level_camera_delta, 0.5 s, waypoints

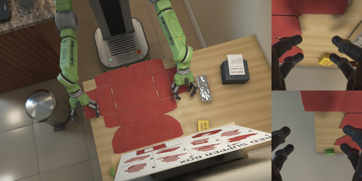R -341 1180 226, 15 83 -54, 96 0 27, 90, tips 18 -53 147, 18 53 147, -18 53 147, -18 -53 147. L 159 1181 335, 10 87 -48, 97 3 26, 50, tips 18 33 146, 18 -33 147, -18 -33 147, -18 33 147. Base. Camera 1253, -7 95 29, 100 8 0

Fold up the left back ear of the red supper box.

R513501482497501499499t500500500i500500500m500500500r500500500 L506503506504499498501t500501500i500500500m500500500r500500500
